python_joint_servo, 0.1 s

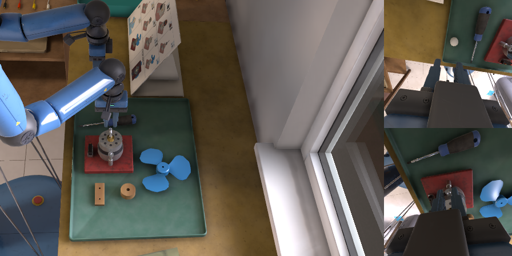R joints -42 6 87 1 -94 -48, 370 53 114, -1 0 -100, 100 0 -1, 17. L joints 3 -16 121 0 -105 -3, 330 228 176, 0 0 -100, 0 -100 0, 31. Torso joints 828. Base. Camera 353 -1001 1399, 16 62 -77, 99 -10 13
right.servo_j([-0.740, 0.113, 1.516, 0.011, -1.635, -0.831])
right.gripper.move(0.017)
left.servo_j([0.051, -0.283, 2.114, 0.002, -1.834, -0.054])
left.gripper.move(0.031)
torso.move(0.828)
base.move(0.000, 0.000, 0.000)

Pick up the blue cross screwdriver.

right.servo_j([-0.717, 0.084, 1.670, 0.012, -1.759, -0.791])
left.servo_j([0.038, -0.284, 2.110, 0.002, -1.829, -0.037])
left.gripper.move(0.026)
